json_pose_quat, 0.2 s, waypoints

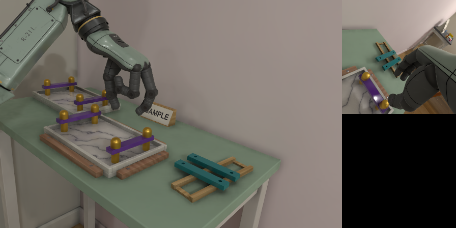R 550 -155 1020, 2 -3 -100, 46 -89 4, 45, tips 19 24 148, 31 88 149, 9 88 150, -13 48 79. Camera 153 -648 1228, 70 63 -33, 69 -72 9
{"arm": {"position": [0.550, -0.155, 1.020], "rotation": [0.019, 0.972, 0.236, 0.005], "gripper": 0.045, "thumb": [0.019, 0.024, 0.148], "index": [0.031, 0.088, 0.149], "middle": [0.009, 0.088, 0.150], "ring": [-0.013, 0.048, 0.079]}}

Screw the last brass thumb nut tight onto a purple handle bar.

{"done": true}
